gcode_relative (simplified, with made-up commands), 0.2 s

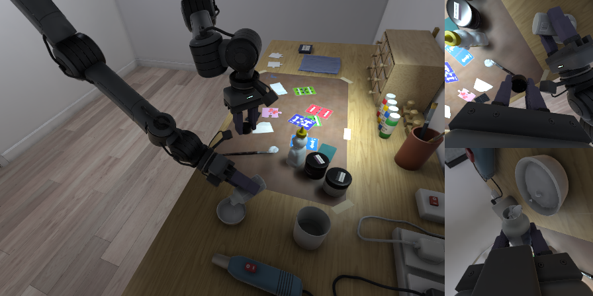R 633 -15 75, 84 34 -42, -50 20 -84, 44. L 526 72 175, 0 0 -100, -29 -96 0, 30. Base. Camera 878 -266 581, -58 41 -70, 65 76 -9

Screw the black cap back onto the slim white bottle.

T1 G91 G1 X-2.4 Y1.0 Z-3.5 A-3.7 B-1.2 C1.8 S34.9
T2 G91 G1 X0.0 Y0.0 Z0.0 A0.0 B0.0 C0.0 S21.3
